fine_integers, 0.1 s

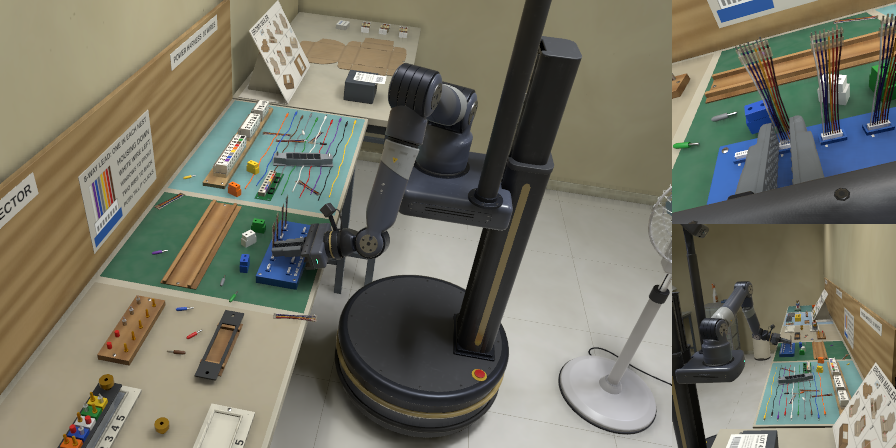R 415 430 51, 95 -2 -31, 0 -100 5, 13. Base. Camera 165 1489 922, 9 -80 -59, -98 -17 8
41463,43005,5110,25064,430,18277,1306,0,0,0

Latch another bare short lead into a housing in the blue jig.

41495,43230,5047,25104,426,18275,8,1,-7,-1
